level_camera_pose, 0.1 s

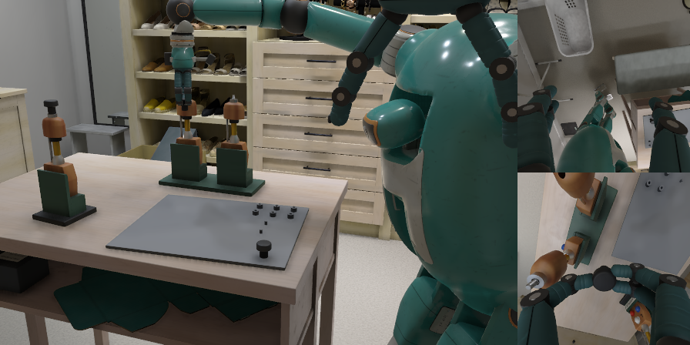R -193 221 1261, 0 100 -1, 10 -1 -99, 20, tips 0 -20 129, 12 17 130, -12 17 131. L 142 84 417, 0 100 0, -87 1 49, 126, tips 0 75 145, 12 -74 147, -12 -74 147. Base. Camera 466, 0 31 95, 100 0 0
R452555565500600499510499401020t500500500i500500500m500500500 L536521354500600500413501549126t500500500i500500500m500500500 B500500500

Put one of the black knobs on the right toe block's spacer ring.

R449548574500600499525500403005t500509496i500494497m500492497 L535521354501600500413501549126
